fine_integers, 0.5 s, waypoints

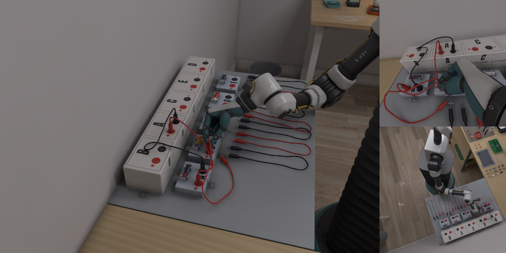R 570 -409 891, 65 25 -72, 32 -95 -4, 0, tips 15 40 125, 16 56 126, 6 43 69, -10 41 61, -21 40 55. Base. Camera 1112 161 1576, -49 -60 -63, -77 64 -2
57032,-40894,89102,-27361,-4304,-10985,0,1548,3969,12460,1644,5610,12585,597,4343,6914,-954,4050,6105,-2091,3999,5521,0,0,0

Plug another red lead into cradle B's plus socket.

56855,-40900,87800,-26814,-5405,-10812,40,1656,5881,11746,1900,3776,11867,603,4461,6452,-1050,4145,5743,-2121,4095,5211,-7,-2,0
